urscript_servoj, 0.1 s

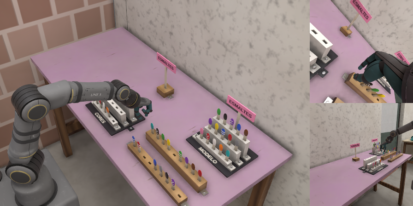R joints 37 10 39 108 -13 27 9, 532 3 116, 1 0 -100, 100 -1 1, 8, tips 12 25 105, 13 54 105, 6 37 63. Torso joints 452. Base. Camera -12 -828 1046, 44 61 -66, 81 -58 0
servoj([0.6510, 0.1761, 0.6791, 1.8795, -0.2294, 0.4798, 0.1604])
rq_move(230)
set_thumb([0.012, 0.025, 0.105])
set_index([0.013, 0.054, 0.105])
set_middle([0.006, 0.037, 0.063])
set_torso([0.452])
set_base([0.000, 0.000, 0.0000])

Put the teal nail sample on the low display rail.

servoj([0.7321, 0.2578, 0.6865, 1.7975, -0.2000, 0.5014, 0.0353])
set_thumb([0.012, 0.026, 0.105])
